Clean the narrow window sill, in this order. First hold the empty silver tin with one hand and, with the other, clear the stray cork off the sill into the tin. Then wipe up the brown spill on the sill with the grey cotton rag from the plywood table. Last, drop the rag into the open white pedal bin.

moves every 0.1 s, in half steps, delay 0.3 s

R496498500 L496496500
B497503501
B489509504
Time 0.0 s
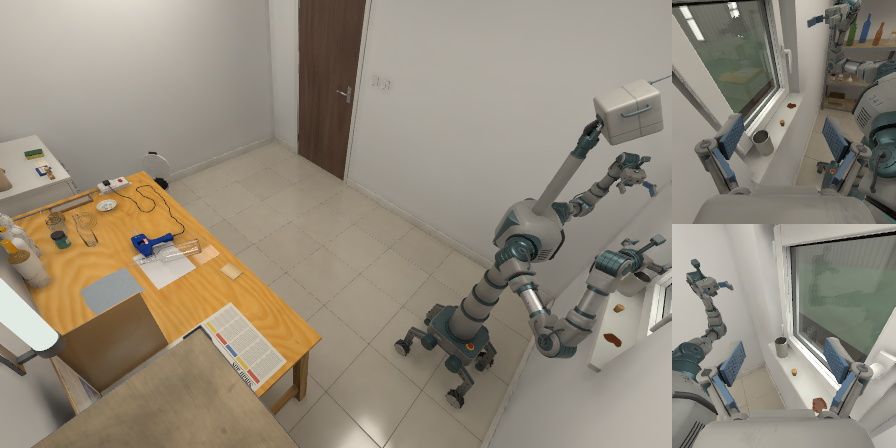C542 R770674428592511537537504407096e702741382 L839682528474521406406517530096e852749589

L496498506 B478518507
B468526509
B460532512
B454536514
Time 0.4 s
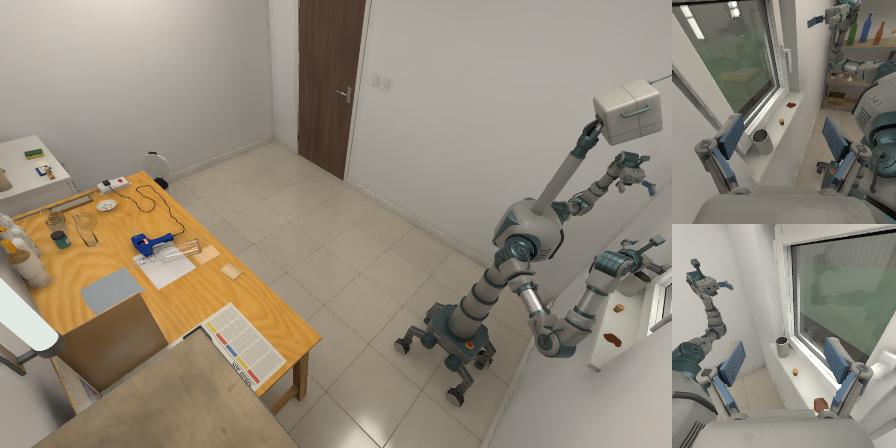C542 R769675429592511538538505407096e703741384 L838682530475522406406517529096e851749592

B452538515
B453537514
B457533513
B464527511
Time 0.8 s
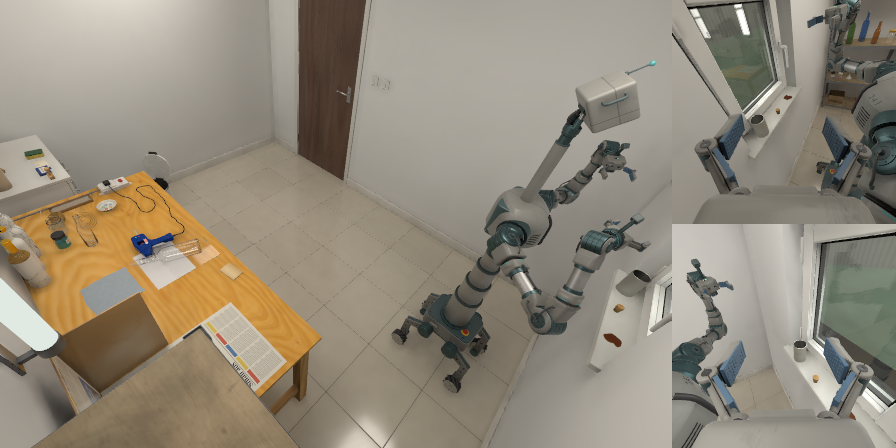C542 R771674456590511541541504409096e707740404 L835682560478521405405517526096e847750616

B473520509
B483512506
hold
hold
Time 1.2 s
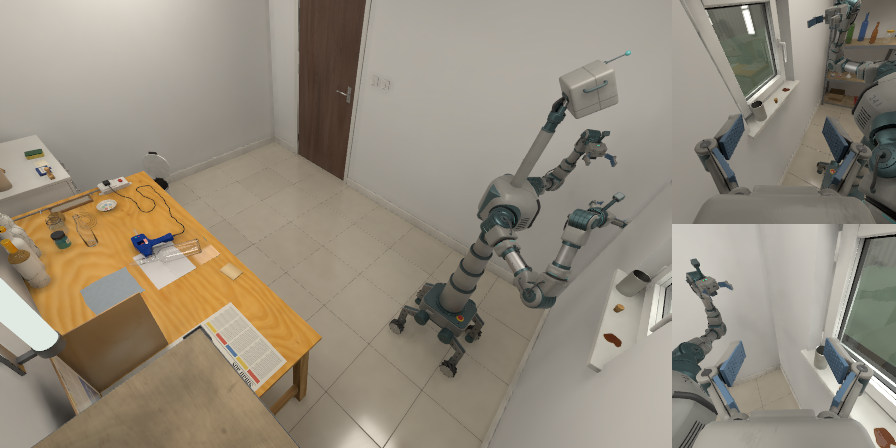C542 R772674482589512544544503410096e708741426 L833683587482520404404517522096e841749645

R495500488
hold
hold
hold
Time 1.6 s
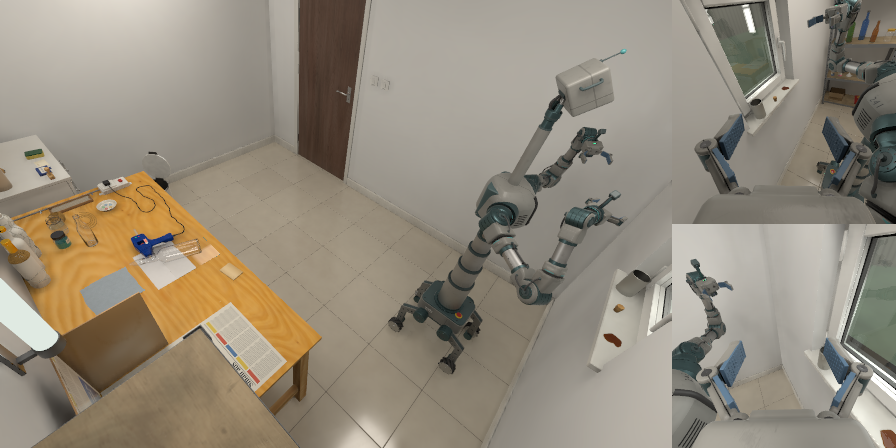C542 R771675482589512545545504411096e707742431 L831682588482521404404517521096e839748651

hold
hold
hold
hold
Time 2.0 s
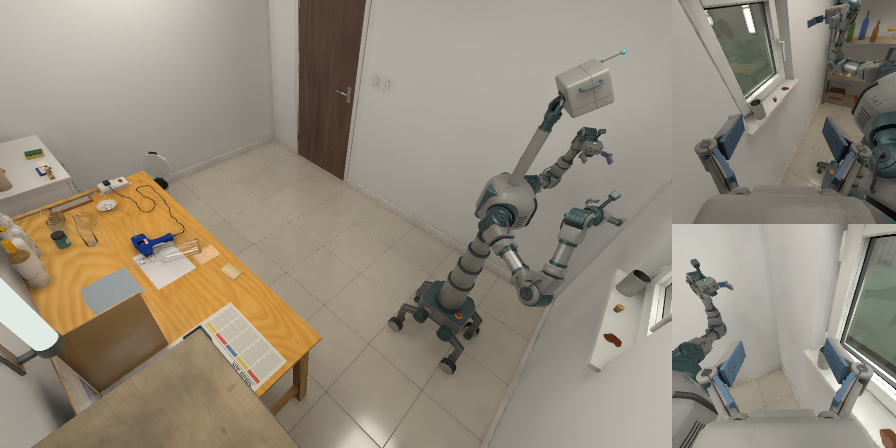C542 R771674483589512545545504411096e708741431 L831682589482521404404517521096e839749651

R498510494500504502500 L495504488502498500500
R507526486500508506494 L498516472502494500500
R520552477499516512500 L503534448504490502500
R532574468497522516493 L507550430506486504500
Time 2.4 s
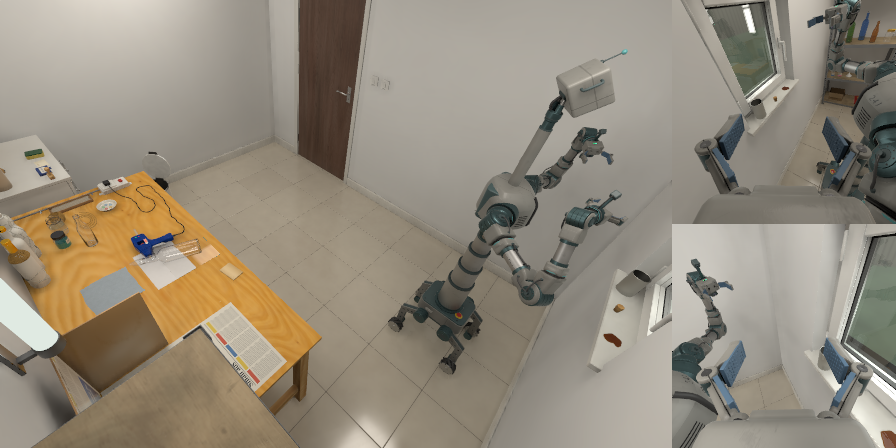C542 R771675483589512545545504411096e708740431 L832682589482521404404517521096e839750651

R536584464497526520500 L509556420506482504500
R539590462499528522495 L509560416508482505500
R537592462497528522500e486526505 L509562416508482507500
R537592462497528522495 L509562416506482506500
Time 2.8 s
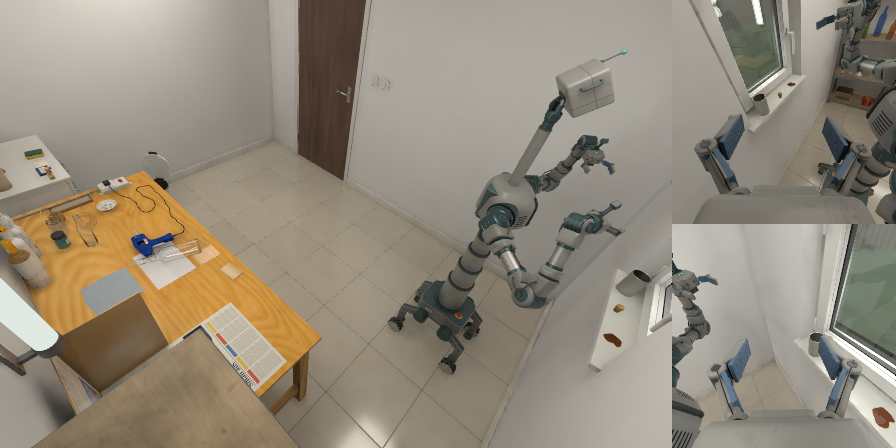C542 R777688478592521533532507406085e704745431 L833691577490524403402514514096e839754649

R539590462497528522500 L509560416506482504500
R539592462497530522495 L509560416508480505500
R537590462497530522500 L511560417508480505500
R534588464497528520495 L509558418506482504500
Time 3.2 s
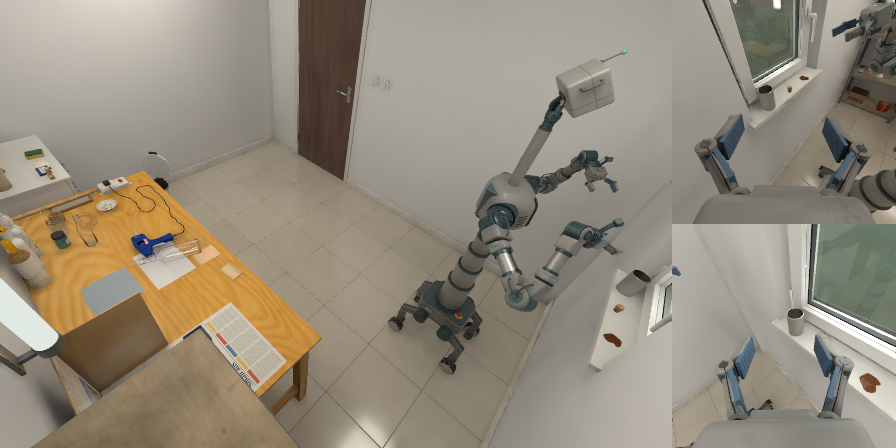C542 R786708470592536513511508401076e700751432 L837705558502529404400509501096e837758649

R528572470499524516500 L506546434504486504500
R520554477499518514500 L505536452504488504500
R515544481497514512500 L504530462504490502500e519478481
R515546481497516512496 L505530460504490502500e538542436
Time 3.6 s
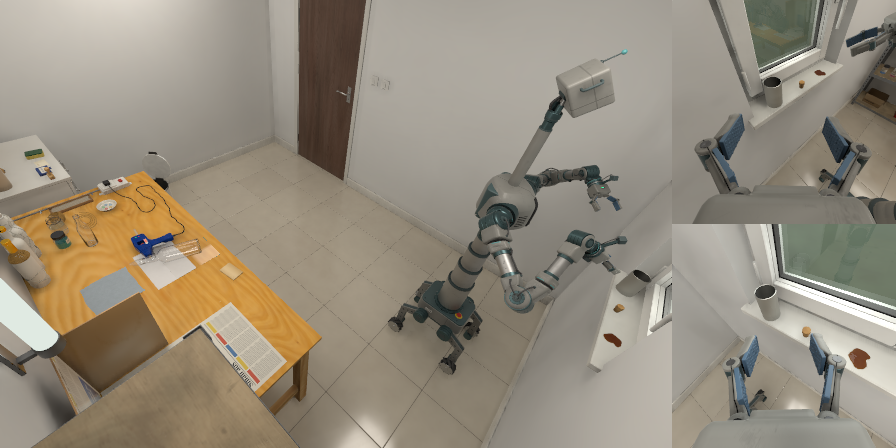C542 R795728462586550494489506401066e700755433 L840718540513535407401506488096e837749653

R526560476499520514500 L506542440504488504500e549572399
R530570470499522516500 L509554420506484504500e546572379
R524558473497518514500 L510560414508482505500e534566372
R511534483497512508500 L506558414508480503500e524558381
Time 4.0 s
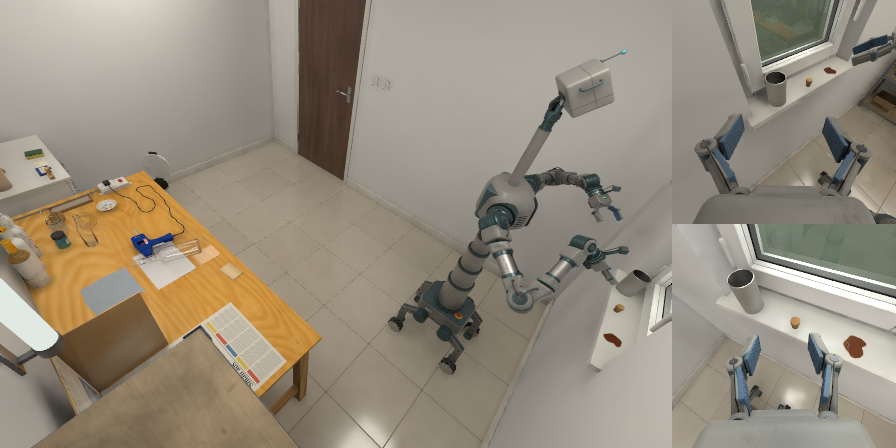C542 R800739458580558483477503403062e703757434 L842726530520538410402504480096e842745649

R500514494 L505558416508480503500
L505558418508480505500
R496496502500500500497 L509558420508482505500
L511554427506482504500
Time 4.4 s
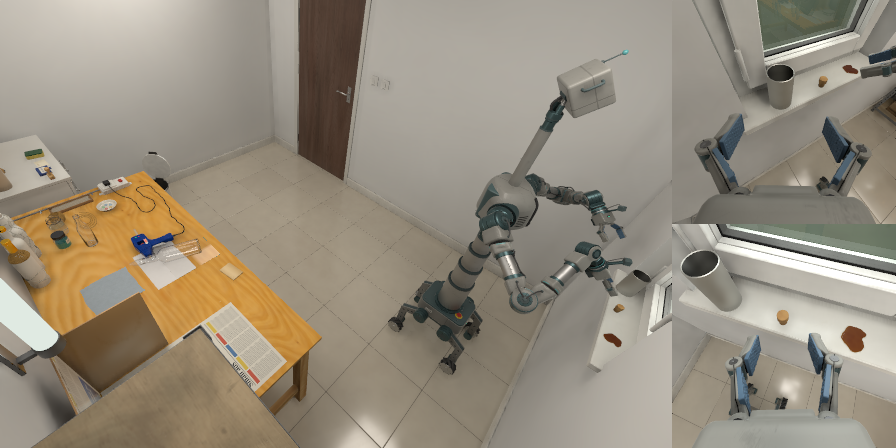C542 R805750453572564474466500406062e708760436 L845740511530544415405502468096e849759623

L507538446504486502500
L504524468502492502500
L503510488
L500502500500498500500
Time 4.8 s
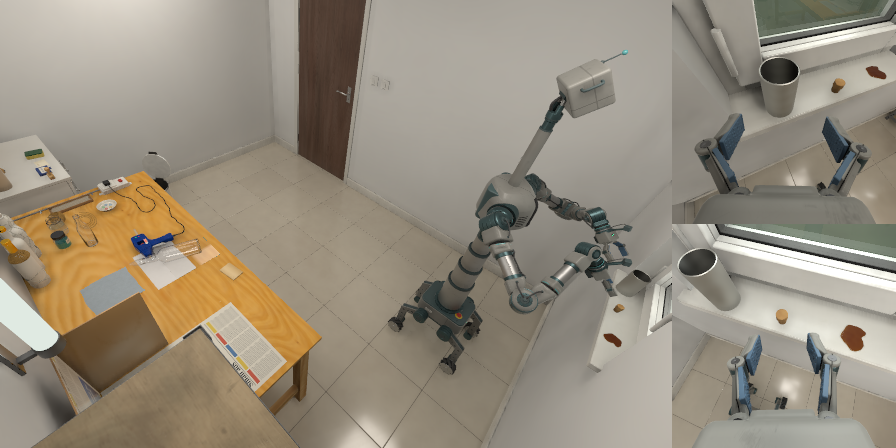C542 R805750453572564473466500406059e708760436 L847752494539549422410500456096e849768602

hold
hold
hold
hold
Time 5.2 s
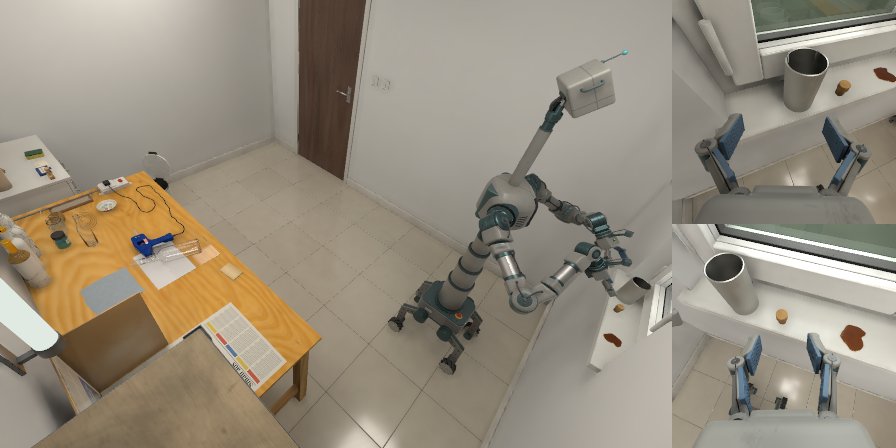C542 R805750453572564474466500406059e708760436 L847755491540550423411500454096e848770597

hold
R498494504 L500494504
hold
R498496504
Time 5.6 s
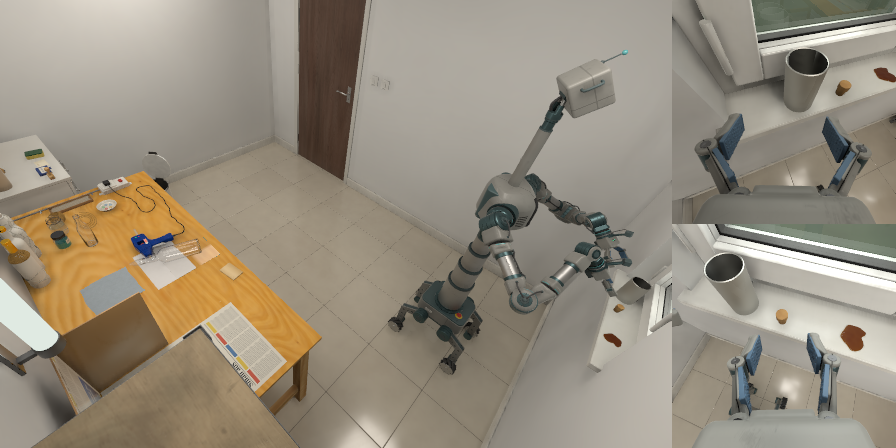C542 R805750453572564474466500406059e708760436 L847755491540550423411500453096e848770597

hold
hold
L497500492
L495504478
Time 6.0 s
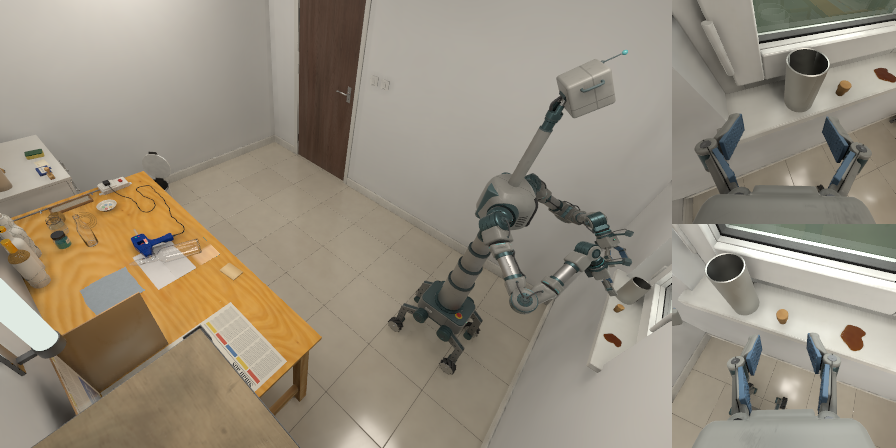C542 R805750453572564474466500406059e708760436 L848754491540550423411500453096e848770597

L493508453500498500500
L490514433
L491518423500498500500
L497522422
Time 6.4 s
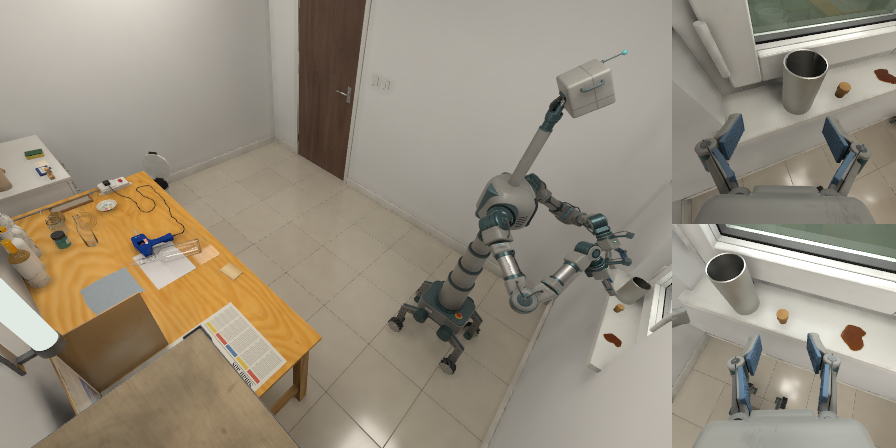C542 R805750454572564473466500406059e708760436 L847755488541550423412500453096e847770595

L508526430
L518528443
L521524457
L518520469
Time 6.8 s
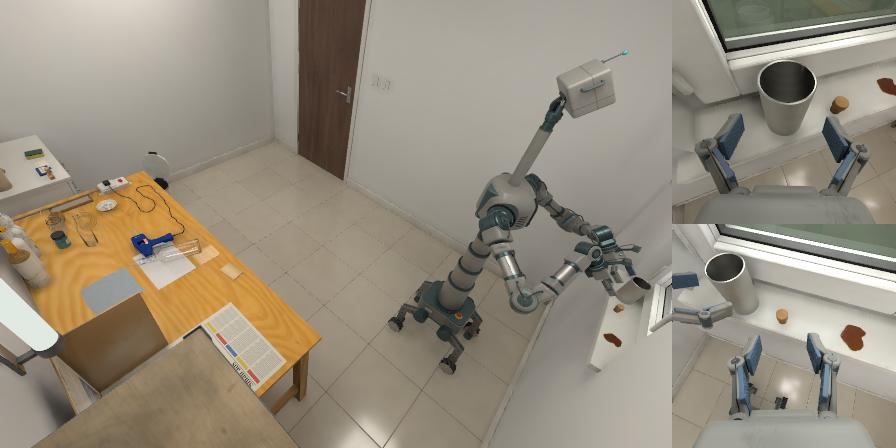C542 R805750453572564474466500406059e708760436 L847761471541551424412500452096e844772581

L514514477
L511510483
hold
hold
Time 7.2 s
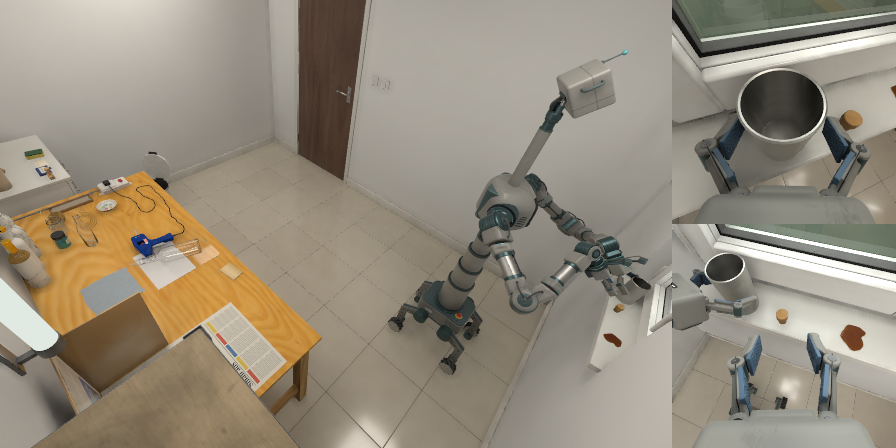C542 R804750453572564474466500406059e708760436 L851766461541551424412500452096e841773575

L500496504
L500498504500500500460
L500498502500500500460
L500496502500500500460
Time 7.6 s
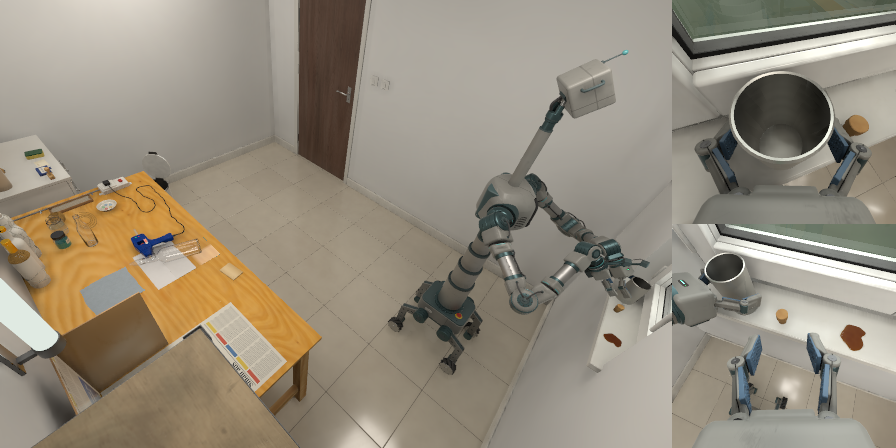C542 R804750453572564474466500406059e708760436 L852768460541550424412500452096e840773573

L500496502498500500460
L498496504498500500460
L498496504500500500490
L500496502500500500490
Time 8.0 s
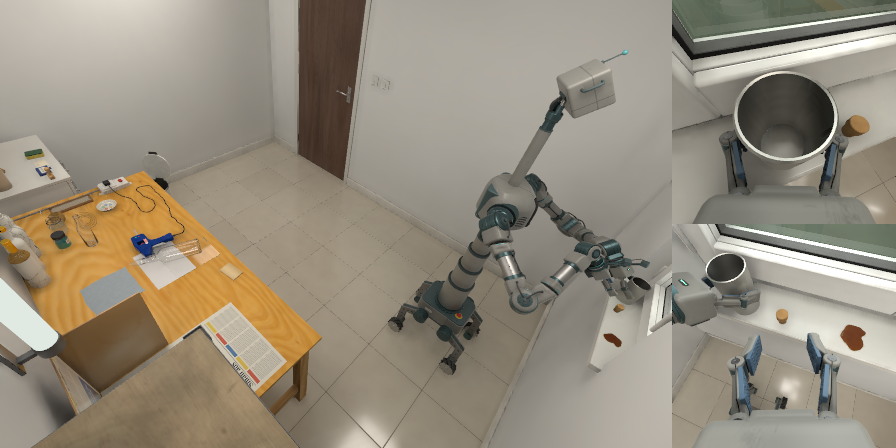C542 R804750453572564474466500406059e708760436 L852768459541550424412500452070e840773573

L500484502500500500490
L494472506500502500500
L477472517500512500500
R500498504 L458484529500524500500
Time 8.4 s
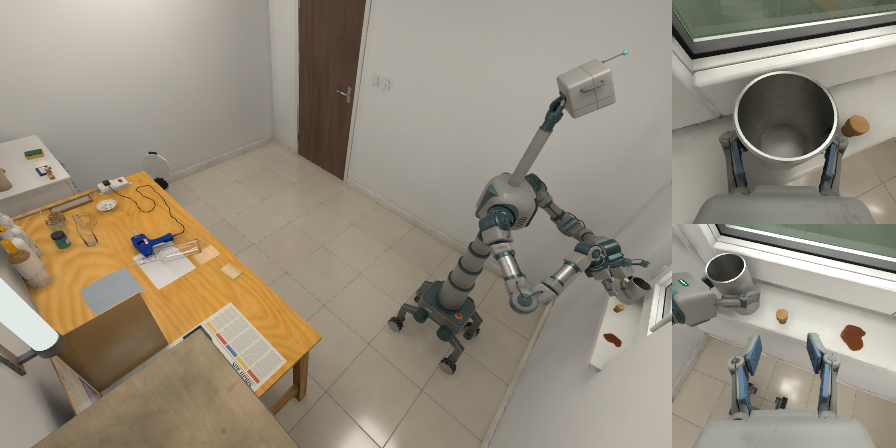C542 R804750453572564474466500406059e708760436 L852768459541550424412500452069e840773573

R504504502 L445492539500532500500e517498547
R512514499 L441496542500536500500e517498551
R526532494 L439498542500536500500e515498551
R537546488500498500500 L439500540500536500500
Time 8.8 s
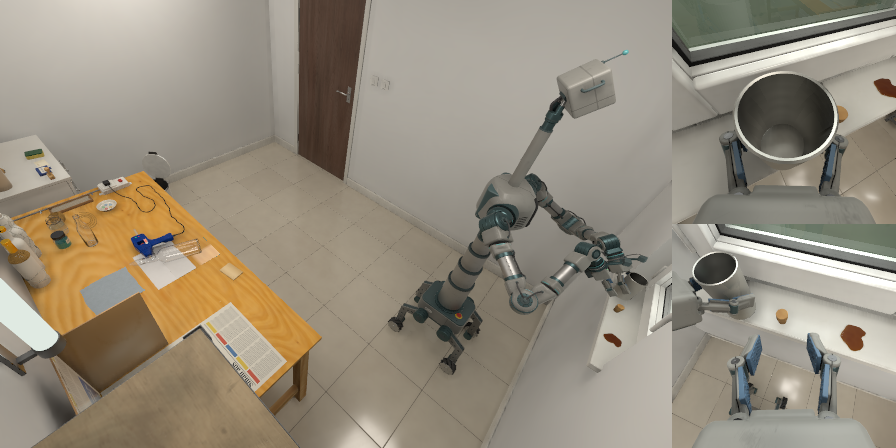C542 R805750453572564474466500406059e708760436 L846763463532550420407500463069e842772576

R539554484 L439502540500538502500
R537552486 L441506540500536502500
R529538492 L448528537500532500500
R516520495 L458556529500526500500
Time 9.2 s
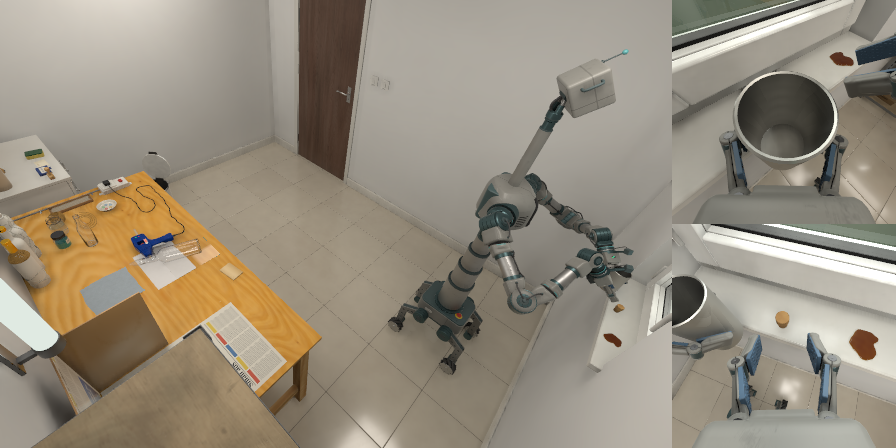C542 R811758451572564474466500406059e709764438 L833764471510550414401501489069e845771587

R506508498 L475578518
L490580507500506502500
L498564504
L500538502500500500500
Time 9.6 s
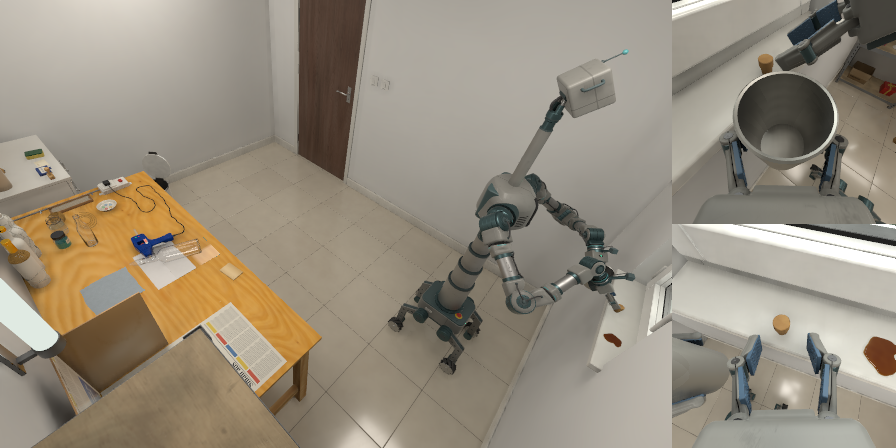C542 R817766449572564474466500406059e710767440 L824773478492550414400500510069e845773596

L498516502
hold
hold
hold
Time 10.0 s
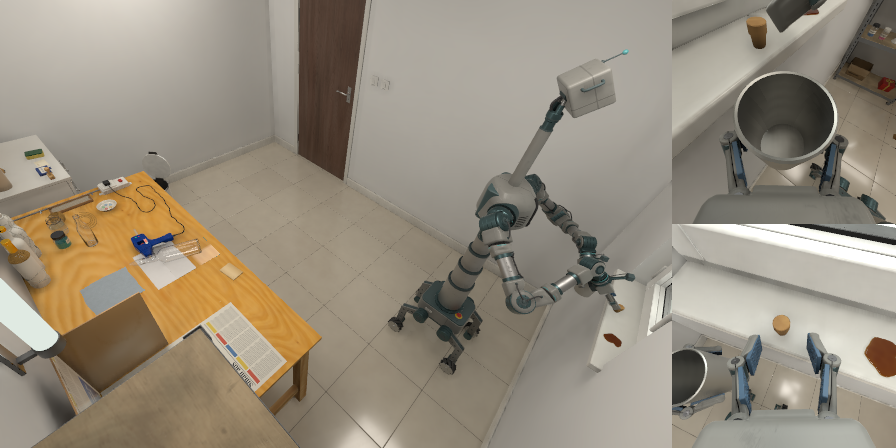C542 R817766449572564474466500406059e710768440 L823785478490550414401500511069e842779601

R498498502
hold
L498494502
hold
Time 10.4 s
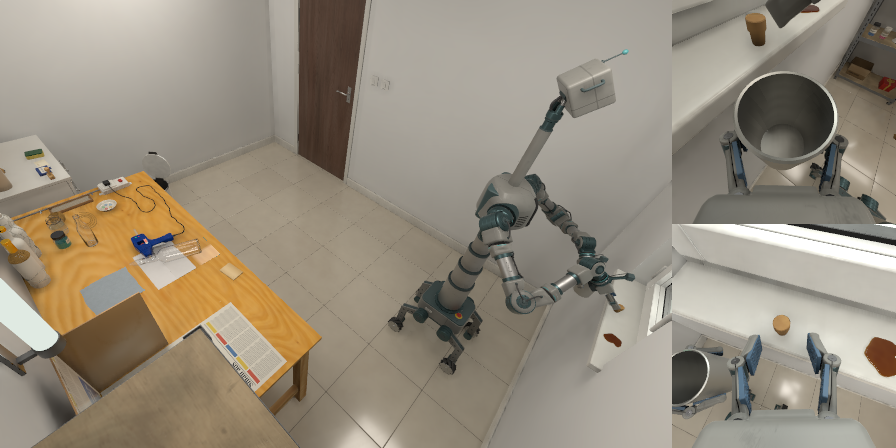C542 R817766449572564474466500406059e710768440 L823786478490550414401500511069e842779601

hold
hold
R504502500
R512508497
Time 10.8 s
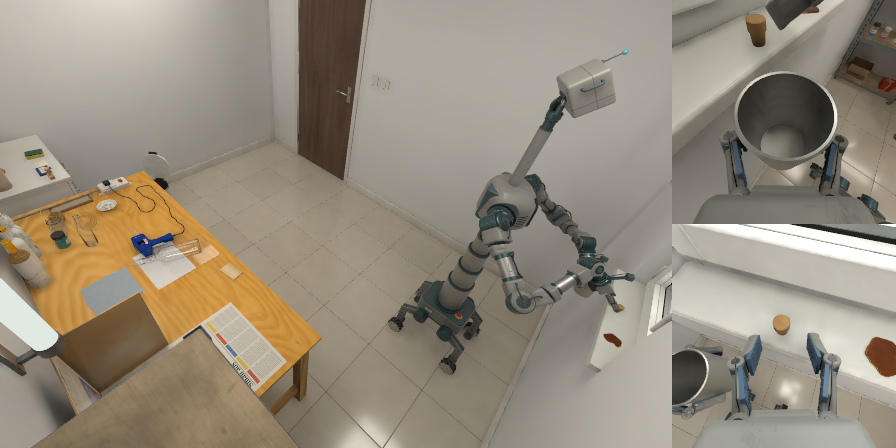C542 R817766449572564474466500406059e710768440 L823786478490550414401500511069e842779601

R520516493
R527522492
R529524490
R527522492
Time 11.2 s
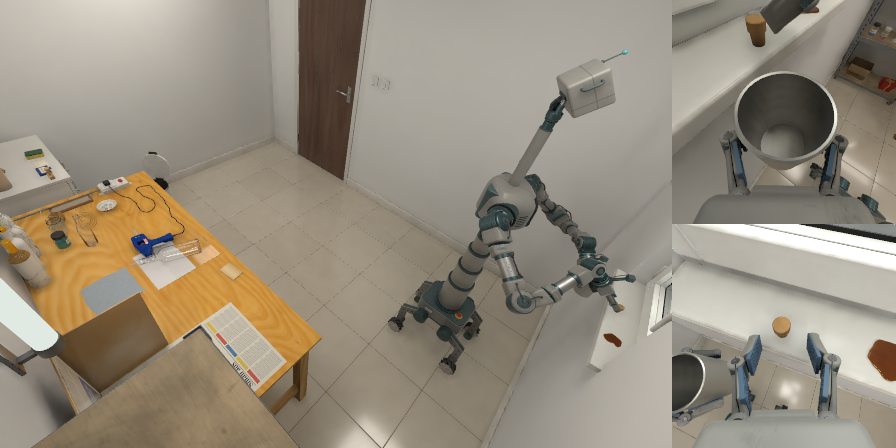C542 R819768448572564474467500406059e711768440 L823785478490550414401500511069e842779601

R520518495
R514512497
R506504498
hold
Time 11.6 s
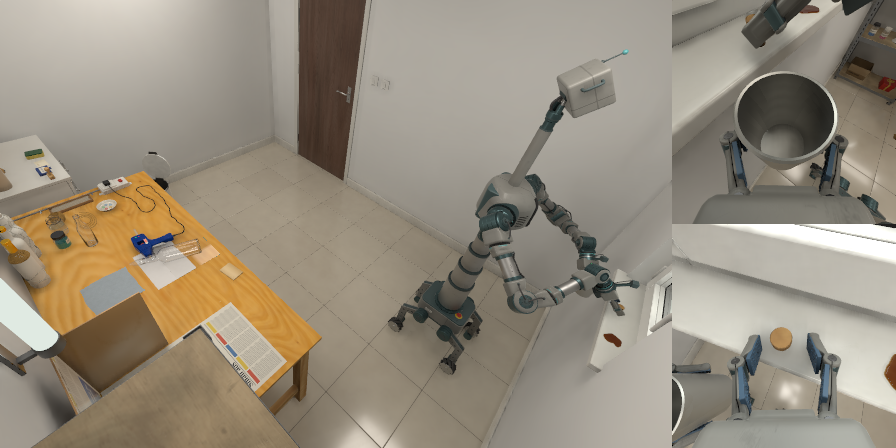C542 R825774446572564475467500406059e714770442 L823786478490550414401500511069e842779601

hold
R498496502500498500460
R498496502500498500460
R498496500498500500460
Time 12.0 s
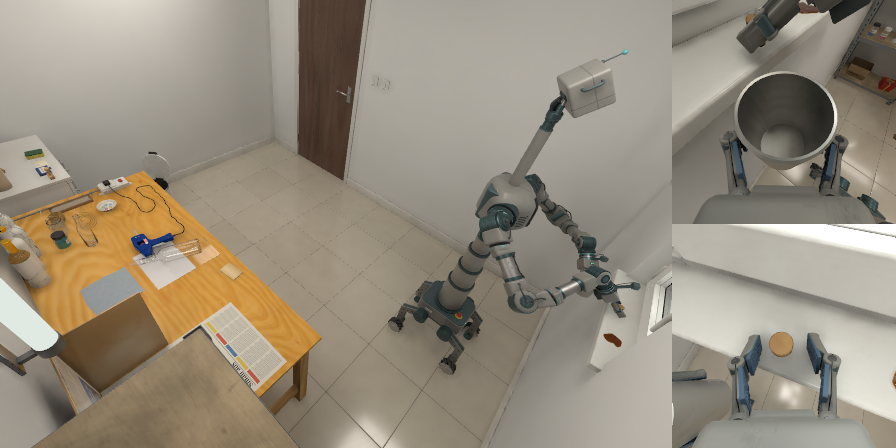C542 R827775446572564474467500406059e716771443 L823786478490550414401500511069e842779601

R498496500498500500460
R498498502500500500474
hold
R498490504
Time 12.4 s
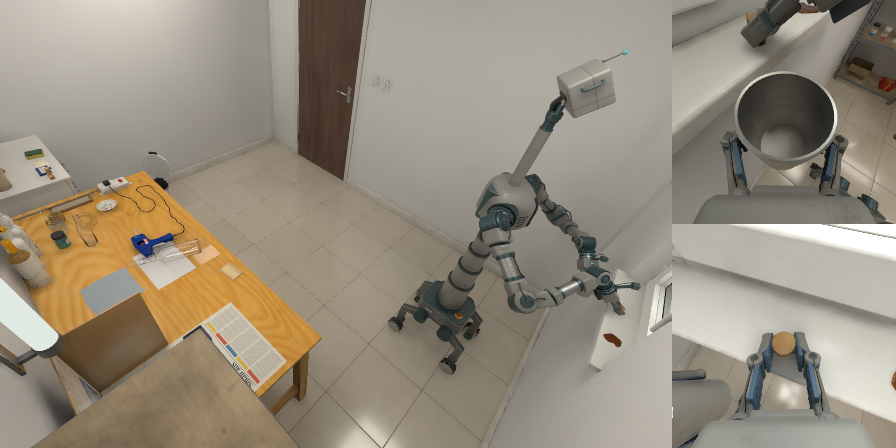C542 R827775445572564475467500406026e715771443 L823786478490550414401500511069e842779601

R496478504
R493456510500498500500
R489436519500494500500
R487440539500486500500
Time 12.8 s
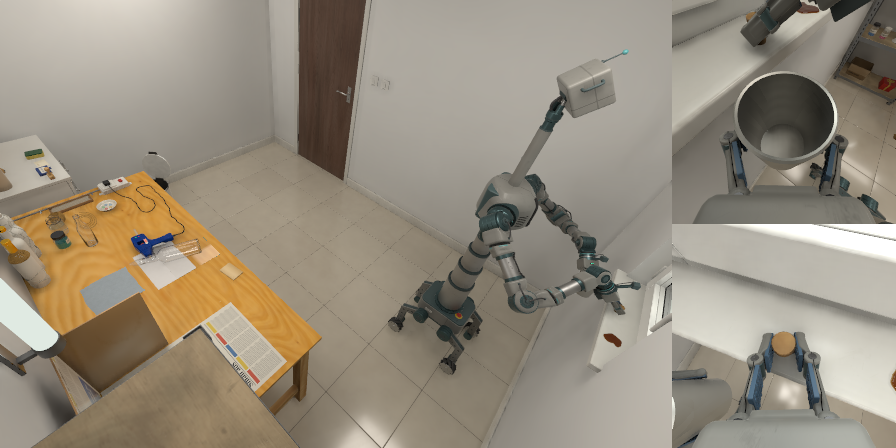C542 R827774446572564475467500406025e716770443 L823786478490550414401500511069e842779601

R486464561500476502500
R487486573502468502500
R487492577502464502500
R487494577500462502500
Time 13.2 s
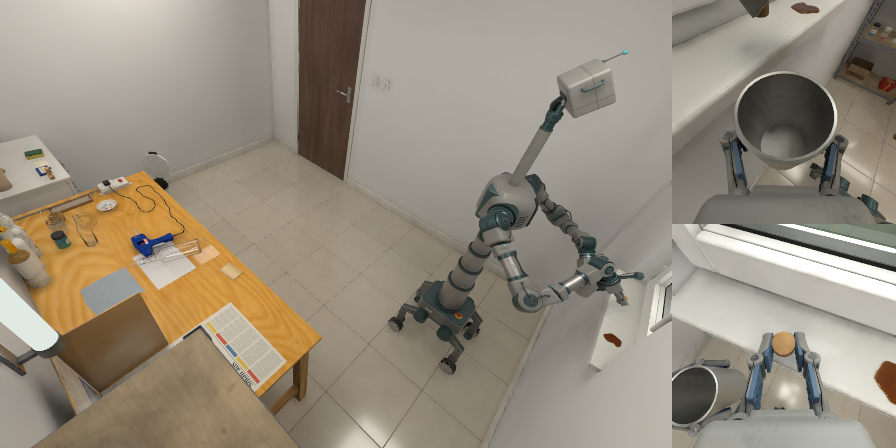C542 R825763451574564480474500403025e717766441 L823785478490550414401500511069e842779601

R487494577500462502500
R487496575502464502500
R489496573502466502500
R492508558502474502500
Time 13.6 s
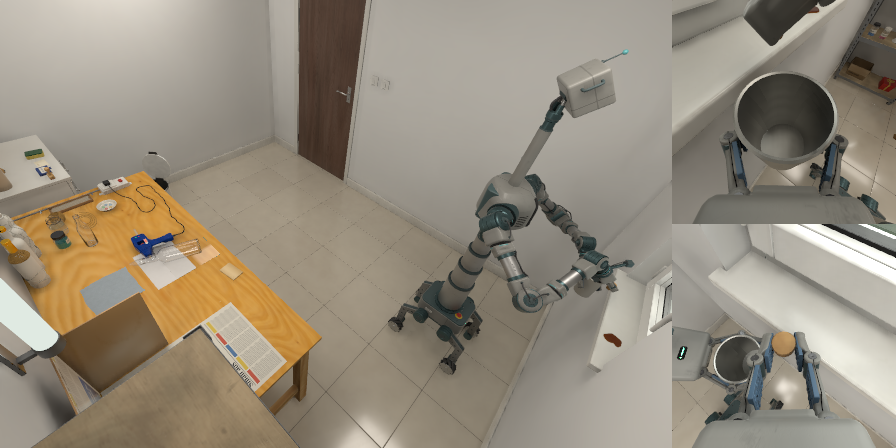C542 R822762468575566500500499400025e717766441 L823786478490550414401500511069e842779601

R498524536500484502500
R503534518500492500500
R504532506
R500522502
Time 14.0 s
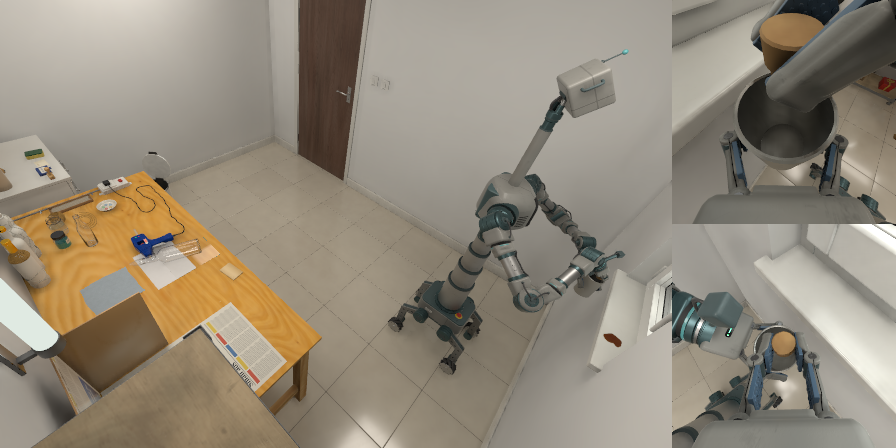C542 R820764481573567516522500402025e719766442 L823785478490550414401500511069e842779601

hold
hold
hold
R498498500500500500512
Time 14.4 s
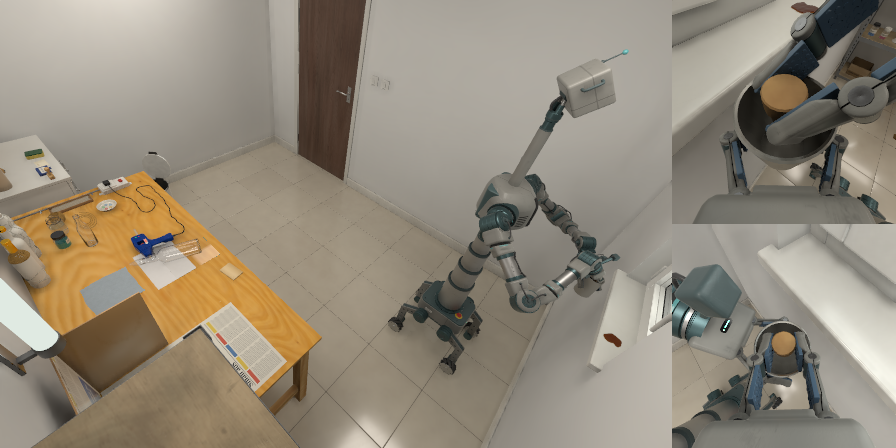C542 R821770483573567518524500403025e717770443 L823786478490550414401500511069e842779601

hold
hold
R498496500 L498496502
R492490499
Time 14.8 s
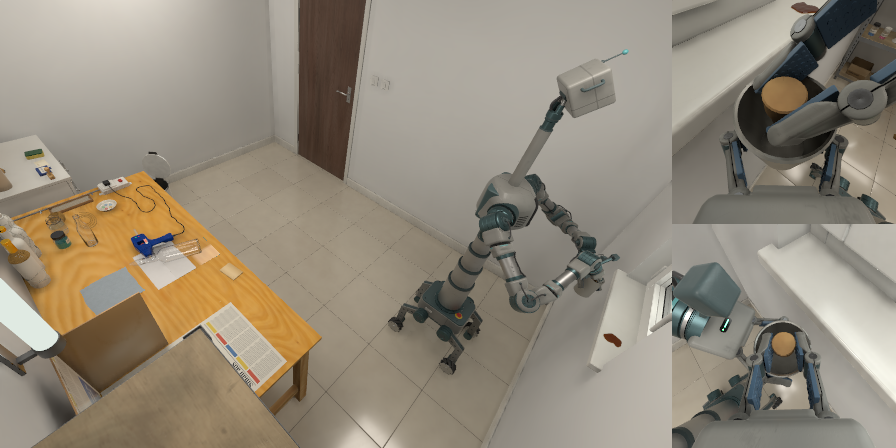C542 R821770483573566518524500403031e717770443 L823786478490550414401500511069e842779601

R484480499 L498496502
R464462492
R443444484500502500500
R428454471500510500500 L498488502
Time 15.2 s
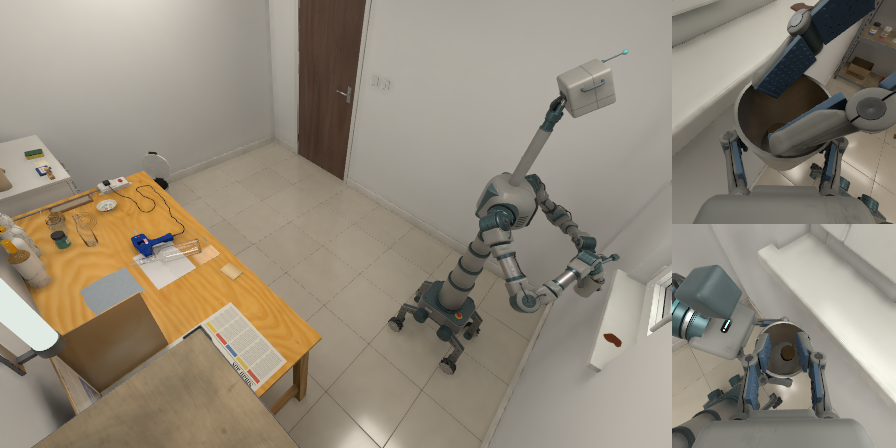C542 R821769482572567518524500403036e717770443 L823785478490550414401500511069e842779601

R419490455500520500500 L498474500
R416522442500526498500 L500448496
R418538439500528498500 L502420494e524462473
R418544439500530500500 L515410489500494498500e526456466
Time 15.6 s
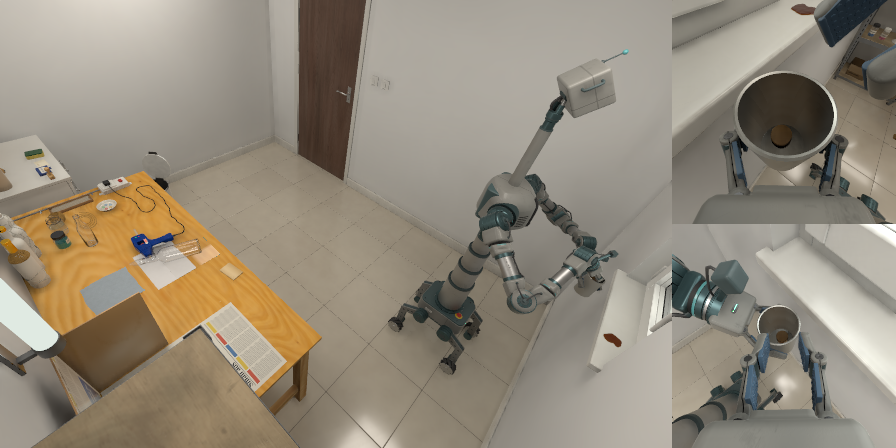C542 R808761477573567513518500402038e710765439 L823784478490550414401500511069e842779601

R420546437500530500500 L533418482500484498500
R420546439498530498500 L550442475500474500500
R420546443498530498500 L560470472500466500500
R421550447500530500500 L564492472500462500500
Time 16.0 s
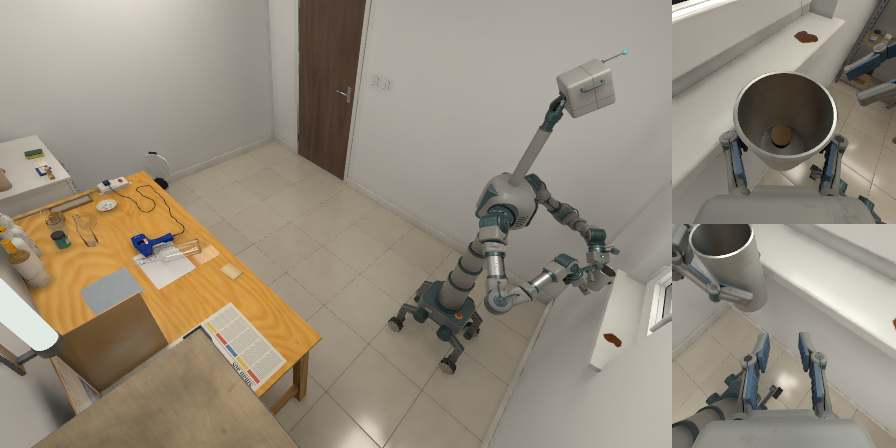C542 R791770464575566498497500400038e686767438 L826768476494550414400500508069e846773596

R421556453500528502500 L566500472498460500500
R422562461500526502500 L566500472498460498500
R422568469500526502500 L566500474500460498500
R425572479500522502500 L558502478500466500500
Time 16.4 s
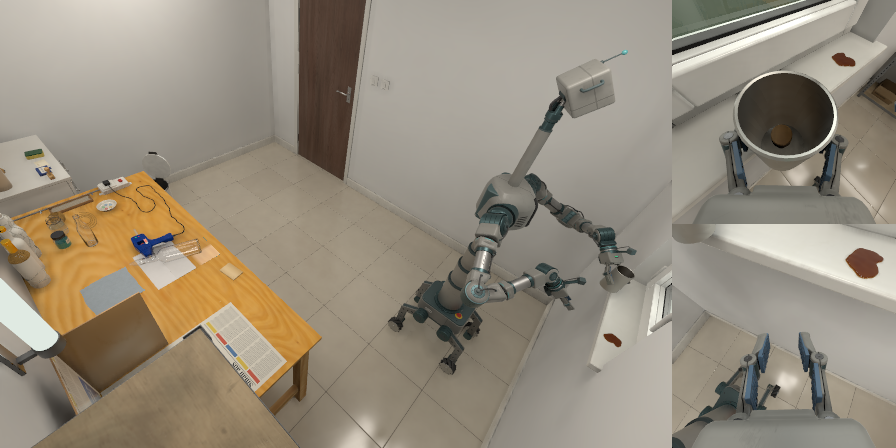C542 R774781451574565481475500403038e660762442 L839763470515550415401500483069e846770588

R427576489500520502500 L547506483500472500500
R444564500500514504500e475482514 L531508492500482498500
R466544506502508502500e474534530 L512506499498492498500
R476528504502506502500e473558540 L504506504
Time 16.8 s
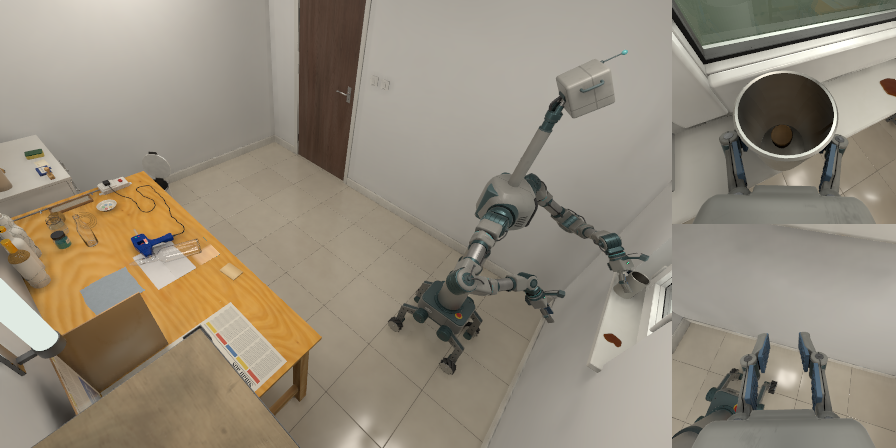C542 R758797444569566469458501409038e644749447 L852764464536551422409500457069e844771579

R476526504500506504500e475558542 L500506504
R478524507500504502500e479550543 L500506504500500500500
R480524507500504502500e481550545 L500506504
R480528507500506502500e483554549 L500506504500500500527
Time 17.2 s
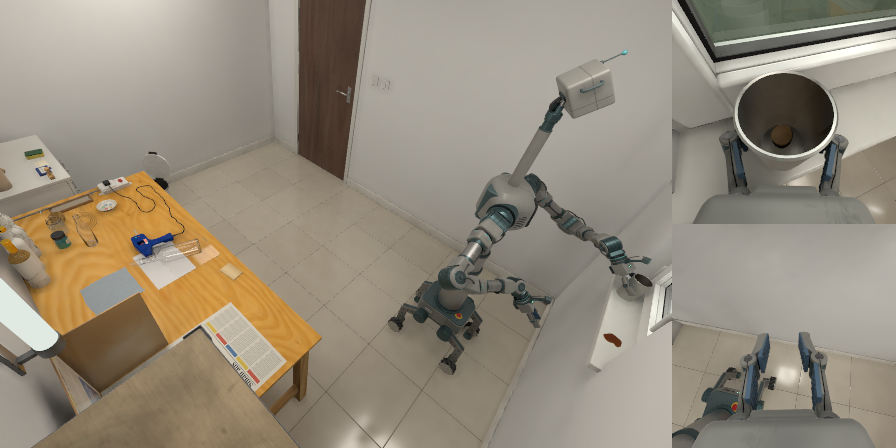C542 R750806444565567465452501412038e637751453 L855766463542550424412500452069e842772577

R469548514502506502500e476582587
R454572525504508504500e471608636
R446588533504508506500e481608665 L498498504
R446590535502508506500e494582660
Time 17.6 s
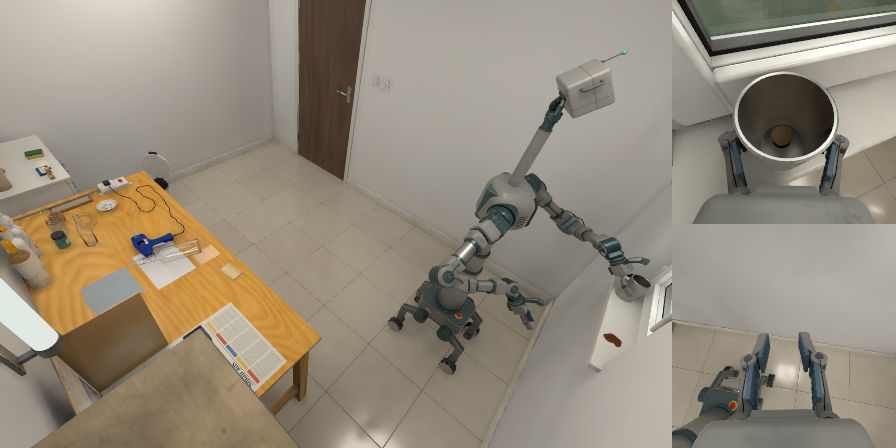C542 R745813445563568463449500414038e633762463 L855768463541550424412500452076e842773577

R448590533502508504500e503556642
R450590533504508504500e510538625
R450588533504508506500e513526605 L497492510
R448590535504508506500e514516589 L489484521
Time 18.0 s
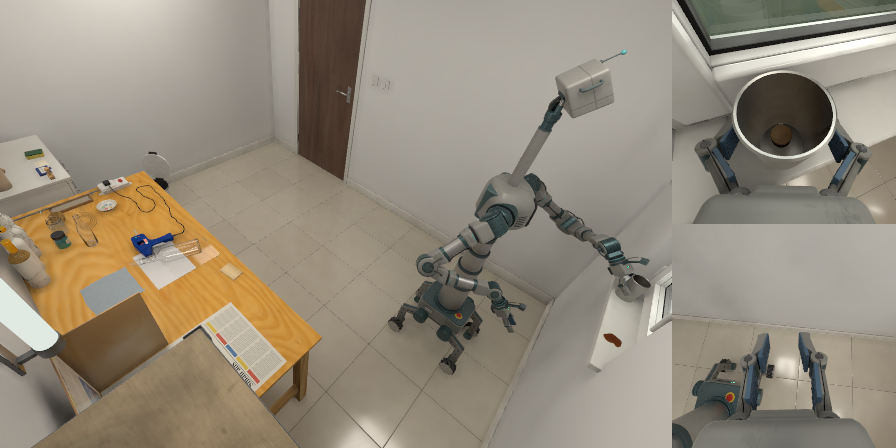C542 R734832450558571461444501417038e628782495 L855768463541550424412500452096e842773577

R448588533504508504500e517512577 L477470543
R448586533504508504500e525514576 L470458562
R446586533504508506500e533518576 L467452576502498502500
R446586537504508506500e536516570 L471450584504496502487
